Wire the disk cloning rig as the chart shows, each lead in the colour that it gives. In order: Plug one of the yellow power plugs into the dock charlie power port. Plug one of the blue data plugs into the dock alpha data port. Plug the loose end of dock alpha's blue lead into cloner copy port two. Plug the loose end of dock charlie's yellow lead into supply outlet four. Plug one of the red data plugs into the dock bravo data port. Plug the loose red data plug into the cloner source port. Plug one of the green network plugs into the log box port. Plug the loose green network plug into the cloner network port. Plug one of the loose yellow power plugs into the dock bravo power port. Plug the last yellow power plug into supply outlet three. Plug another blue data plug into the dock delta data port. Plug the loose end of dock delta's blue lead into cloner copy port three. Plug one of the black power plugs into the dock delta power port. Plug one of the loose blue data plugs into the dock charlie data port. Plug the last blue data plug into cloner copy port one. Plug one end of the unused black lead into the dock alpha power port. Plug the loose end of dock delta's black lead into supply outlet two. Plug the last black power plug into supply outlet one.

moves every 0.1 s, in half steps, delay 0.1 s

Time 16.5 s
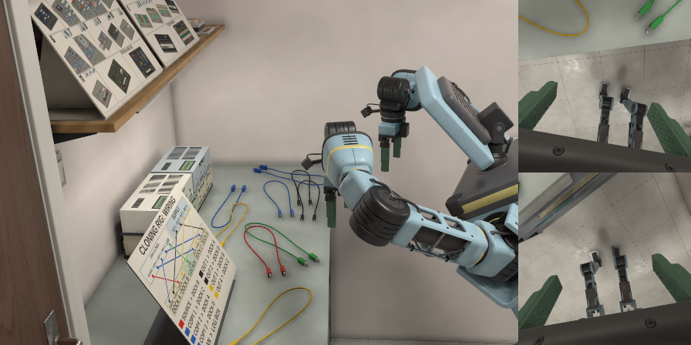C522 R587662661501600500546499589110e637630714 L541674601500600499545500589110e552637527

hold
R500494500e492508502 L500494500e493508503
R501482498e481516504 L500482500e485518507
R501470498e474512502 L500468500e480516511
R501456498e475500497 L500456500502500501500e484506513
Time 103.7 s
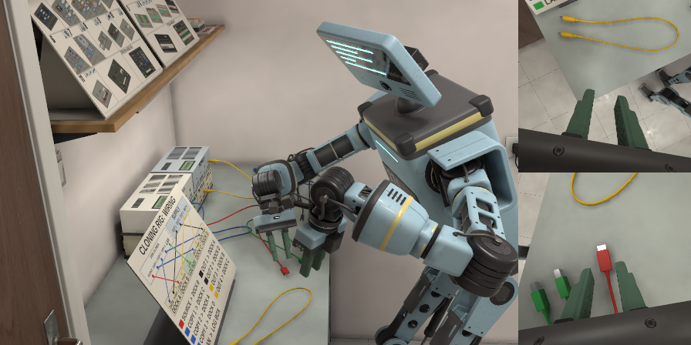C522 R504718621515585450404500471028e525688717 L516672532480596521570499571026e594648495

R503524488
R502510494
R501504498
R501504498500500500472
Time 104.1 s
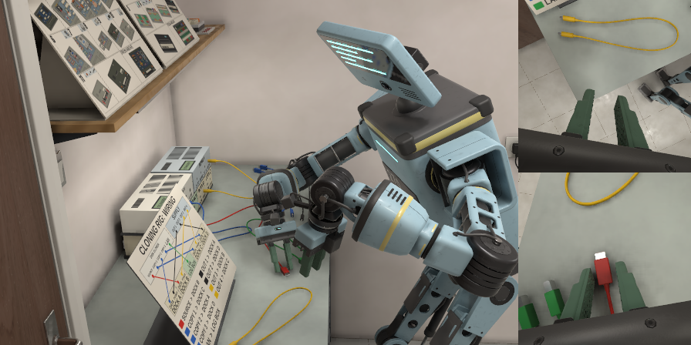C522 R504723619515585450404500471028e525690716 L516671533480596521570499571026e594648495

hold
hold
hold
hold
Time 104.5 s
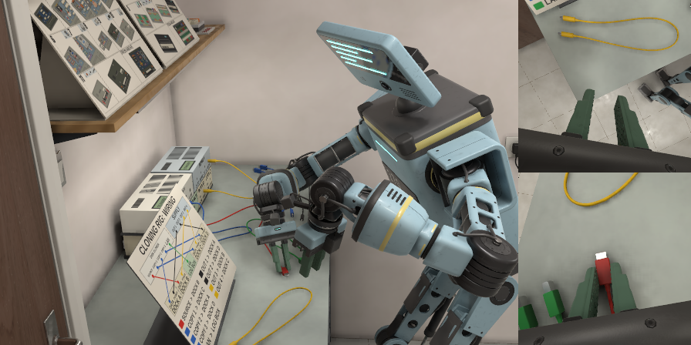C522 R504723619514585450404499471016e525690716 L516672532480596521570499571026e594648495

hold
R502484501500500500506
R502460501
R493434503503504499500
R484424509507512497500
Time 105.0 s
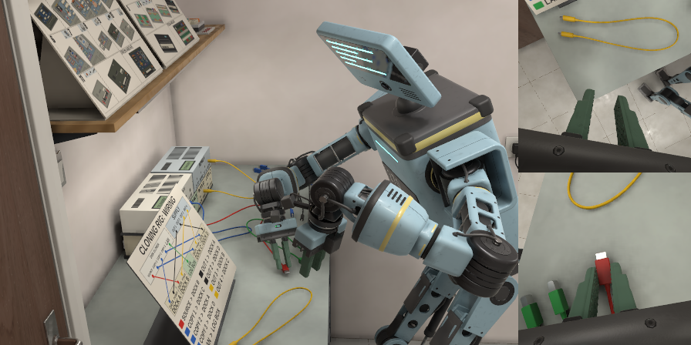C522 R504719619514585450404499471016e525689716 L516672532480596521570499571026e594648495

R467426516511528495500
R451436525515542496500
R440450531518552495500
R436458534519556496500
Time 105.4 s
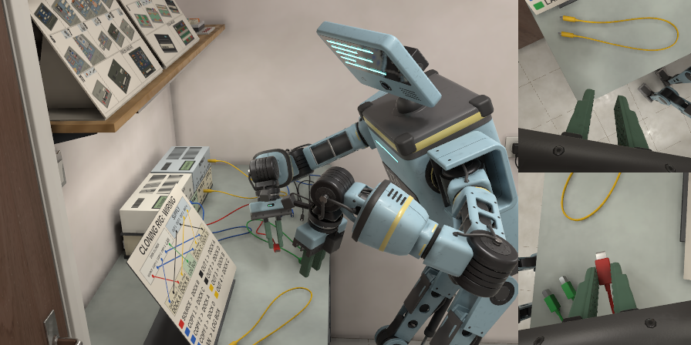C522 R496702623506589455400504495016e519678715 L516672532480596521570499571026e594648495

R433466534517560497500
R433468534514560500500
R432472536513562502500
R433474534509562504500e487466498
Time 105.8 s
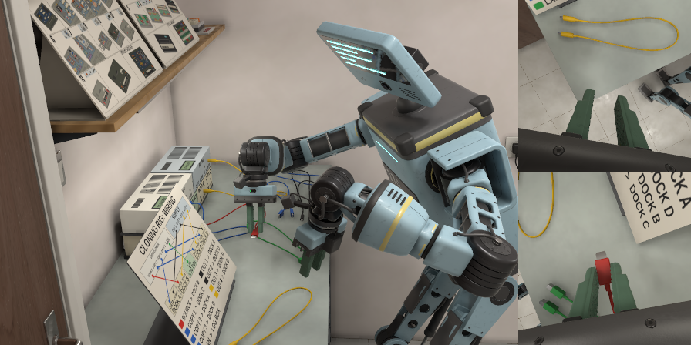C522 R482695631491594466408505538016e515671714 L516672532480596521570499571026e594648495

R435476535508564506500
R434478537507564507500
R433478534503562509500
R433480534500562510500
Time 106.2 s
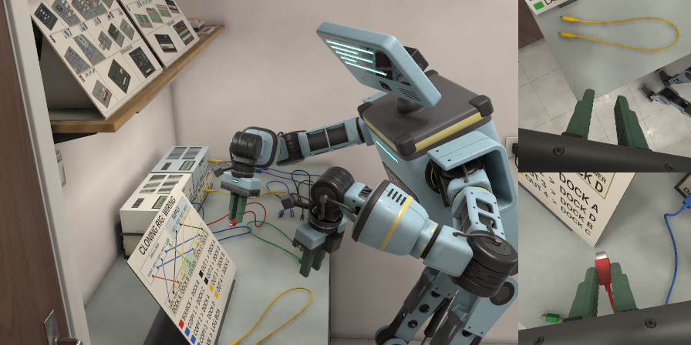C522 R468690639475595480435500576016e513666713 L516672532480596521570499571026e594648495

R435480535499562512500
R435482535497562515500
R433486534495560518500
R436496534495558518500
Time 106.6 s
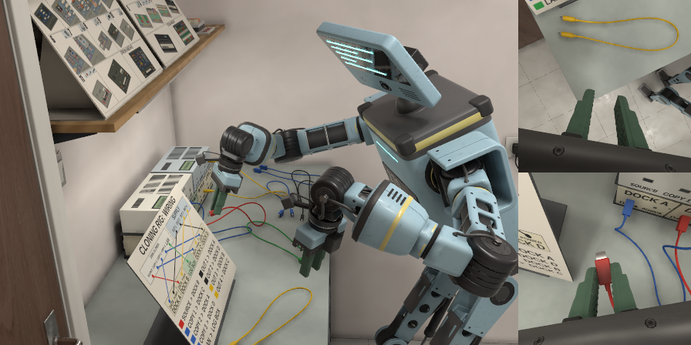C522 R453686646461592493476497597016e512663710 L516672532480596521570499571026e594648495

R442516528493552517500
R449536521494542515500
R457544514495526511500
R458536508498512506500
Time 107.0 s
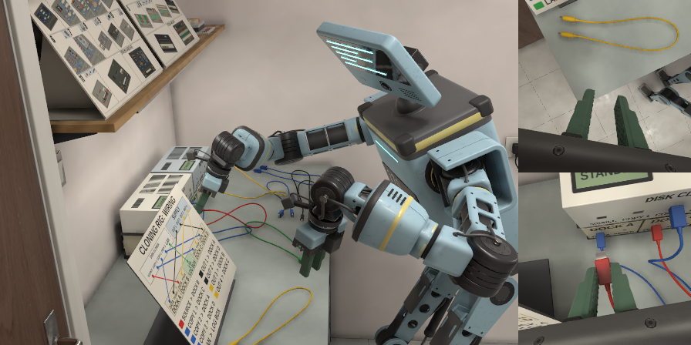C522 R441691652451587505511501599016e513666707 L516672532480596521570499571026e594648495

R464522507499504502500
R472510505499502502500
R484502501
hold
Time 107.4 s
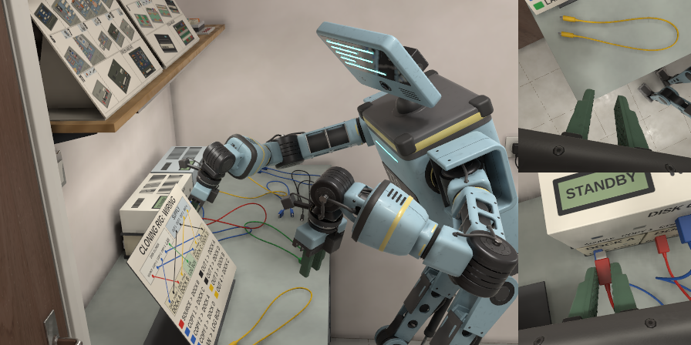C522 R434695653449586506515502599016e513666705 L516672532480596521570499571026e594648495

hold
hold
hold
R491500503501498498490
R482500505
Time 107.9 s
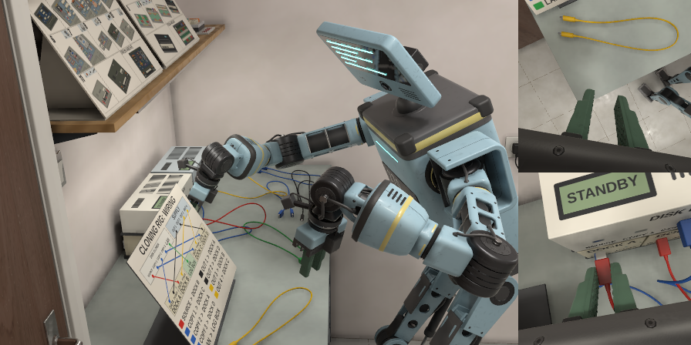C522 R434695653449586506515502599016e512665704 L516672532480596521570499571026e594648495

R479498503
R480498501
R479500503
R478500504
